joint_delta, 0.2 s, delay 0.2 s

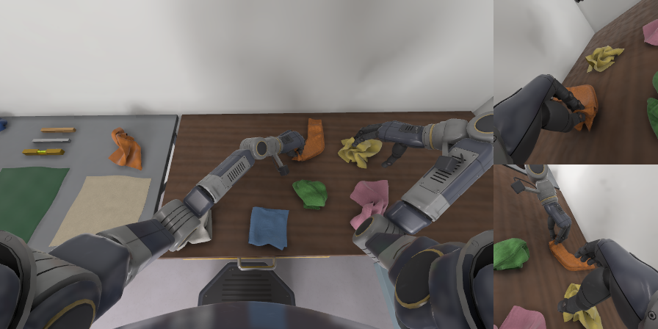R joints 40 35 6 89 48 -116 -66, 453 -370 984, 10 11 -99, 68 72 15, 85, tips 15 -3 124, 21 97 125, 4 97 125, -13 97 122, -28 96 106. L joints -18 36 -27 52 55 -30 -44, 556 -196 844, 22 -37 -90, -47 77 -43, 0, tips 16 -38 125, 22 -52 126, 8 -51 127, -13 -47 121, -28 -49 109. Torso joints 622. Base. Head 0 57. Camera 103 -2 1470, 54 0 -84, 0 -100 0

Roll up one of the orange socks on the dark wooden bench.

Rt500500500i500500500m500500500r500501500l500502500 L536426524536730538233500t505458476i496526487m496513493r500500500l500499500
